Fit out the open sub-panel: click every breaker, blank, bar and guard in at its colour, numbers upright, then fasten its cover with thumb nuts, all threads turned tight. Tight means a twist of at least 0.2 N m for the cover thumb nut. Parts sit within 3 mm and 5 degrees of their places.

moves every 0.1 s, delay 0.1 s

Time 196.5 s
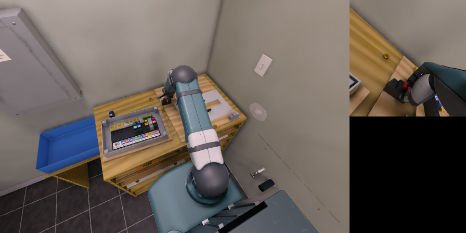C554 R484701441500600500476500597010t514530624i516565625m507545562e508584356 E476554

R504501499499528521500
R504501498501527522500
R505502497503526523500
R505503497505525523500
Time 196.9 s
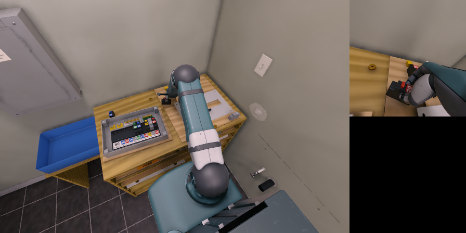C554 R484701441470595506516499599010t514530624i516565625m507545562e510583356 E476554

R504503497508523524500
R503504496510520524500
R502503497509515519500
R501502498506509513500
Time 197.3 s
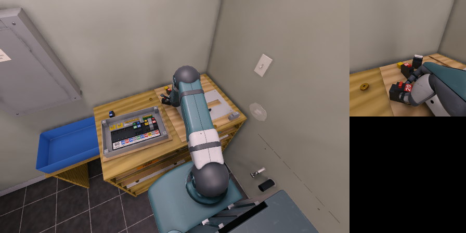C554 R484702441447581526544499590010t514530624i516565625m507545562e511585357 E476554

R501502499503504507500
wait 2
R500501500500500500500t501505499i500495499
Rt500502500i500498500
Rt500499500i500501500
Rt500497500i500503500
